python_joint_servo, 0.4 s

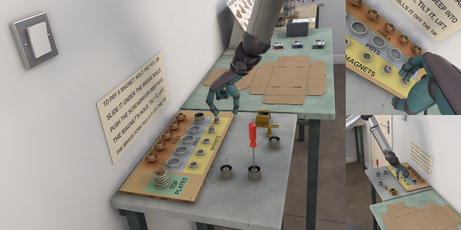R joints 1 60 -26 95 -74 -31 68, 593 -136 64, -5 0 -100, 99 9 -5, 43, tips 15 18 124, 24 76 125, 7 76 125, -10 41 65, -21 40 58. Torso joints 787. Base. Camera 242 772 554, 46 -77 -44, -88 -44 -15
arm.servo_j([0.022, 1.050, -0.450, 1.657, -1.289, -0.537, 1.189])
arm.gripper.move(0.043)
arm.move_thumb(0.015, 0.018, 0.124)
arm.move_index(0.024, 0.076, 0.125)
arm.move_middle(0.007, 0.076, 0.125)
arm.move_ring(-0.010, 0.041, 0.065)
arm.move_little(-0.021, 0.040, 0.058)
torso.move(0.787)
base.move(0.000, 0.000, 0.000)

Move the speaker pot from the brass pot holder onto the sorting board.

arm.servo_j([0.173, 1.028, -0.511, 1.822, -1.171, -0.732, 0.881])
arm.move_index(0.024, 0.077, 0.125)
arm.move_ring(-0.010, 0.041, 0.066)
arm.move_little(-0.021, 0.039, 0.059)
